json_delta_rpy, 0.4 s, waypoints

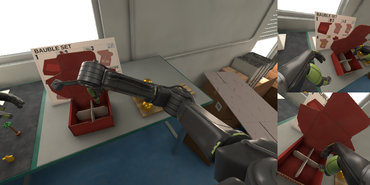R 548 -27 133, 5 -1 -100, 99 -9 5, 25, tips 16 27 124, 24 66 126, 6 67 126, -10 40 66, -22 39 59. L 538 245 191, -25 -69 -68, -96 8 26, 57, tips 15 -11 124, 23 -83 125, 7 -83 125, -10 -40 66, -22 -39 60. Base. Camera 100 -31 533, 68 -30 -67, -40 -92 0

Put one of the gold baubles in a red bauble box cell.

{"right": {"position": {"x": -12.0, "y": -7.8, "z": 19.3}, "rotation": {"roll": 0.3, "pitch": 2.1, "yaw": 0.0}, "thumb": {"thumb_x": 0.0, "thumb_y": -0.3, "thumb_z": 0.3}, "index": {"index_x": 0.7, "index_y": 0.6, "index_z": -0.1}, "middle": {"middle_x": 0.0, "middle_y": 0.1, "middle_z": 0.0}, "ring": {"ring_x": -0.2, "ring_y": -0.2, "ring_z": -0.4}, "little": {"little_x": 0.4, "little_y": 0.2, "little_z": -0.4}}, "left": {"position": {"x": -0.1, "y": -0.1, "z": 0.1}, "thumb": {"thumb_x": 0.0, "thumb_y": 0.1, "thumb_z": 0.0}, "index": {"index_x": 0.0, "index_y": -0.2, "index_z": 0.0}, "middle": {"middle_x": 0.0, "middle_y": -0.2, "middle_z": 0.0}, "ring": {"ring_x": -0.3, "ring_y": -0.1, "ring_z": -0.8}, "little": {"little_x": 0.2, "little_y": 0.0, "little_z": 0.1}}}
